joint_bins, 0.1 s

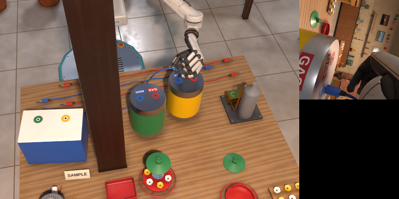R joints -40 49 63 -106 67 19, 825 322 290, 50 -78 -38, 86 49 12, 9, tips 24 42 155, 26 82 157, 9 62 105, -14 57 94, -31 55 85. Torso joints 459. Base. Camera 1889 -34 1563, -59 13 -79, 19 98 1

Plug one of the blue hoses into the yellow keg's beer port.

128 128 128 128 128 129 0 128 135 126 129 124 125 128 128 126 128 128 126 129 128 126 128 128 128 128
